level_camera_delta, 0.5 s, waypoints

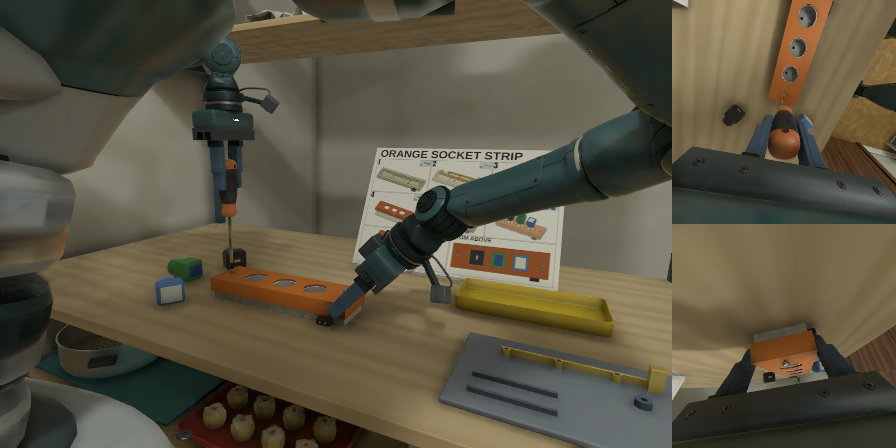R 23 250 614, -61 73 30, -45 -1 -89, 78. L -191 74 720, 1 100 0, -39 0 -92, 33. Base. Camera 281, 0 20 98, 100 -1 0

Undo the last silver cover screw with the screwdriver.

R500500500500500500490 L500491500500582500467 B500500500
